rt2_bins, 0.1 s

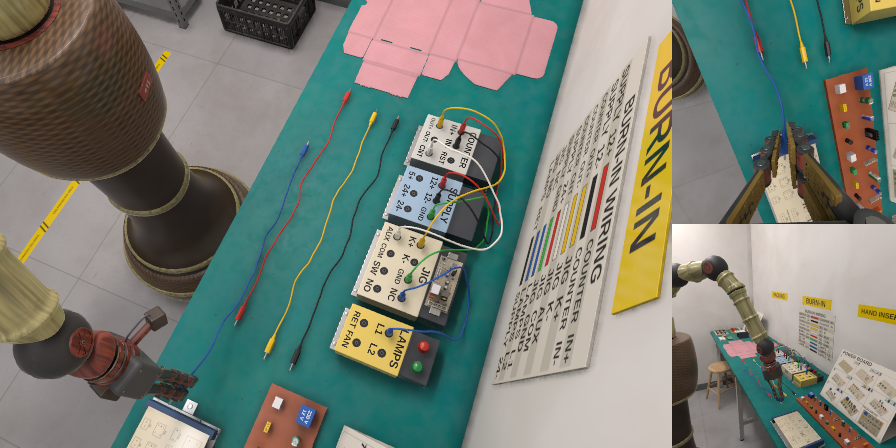R 399 -579 95, 21 -9 -97, 85 -47 23, 10. Base. Camera 711 -587 895, -8 38 -92, 99 11 -5

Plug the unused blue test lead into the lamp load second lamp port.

0 134 122 137 130 112 114 255 128 128 128
